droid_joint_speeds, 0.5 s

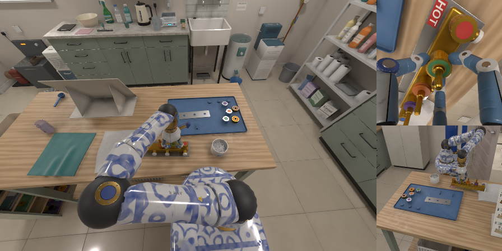R joints -96 64 -87 126 70 73 159, 363 201 944, 1 0 -100, -100 9 -1, 33, tips 0 -25 145, 22 12 145, -19 13 145. Torso joints 572. Base. Head -4 54. Camera 13 146 1587, 59 -4 -81, -7 -100 0

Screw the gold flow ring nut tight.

[0.01, 0.00, 0.01, -0.01, 0.00, 0.00, 0.00, 0.86, 0.000, -0.034, 0.016, 0.045, 0.027, 0.027, -0.039, 0.031, 0.027, 0.000, 0.000, 0.000, 0.000, 0.00, 0.00]
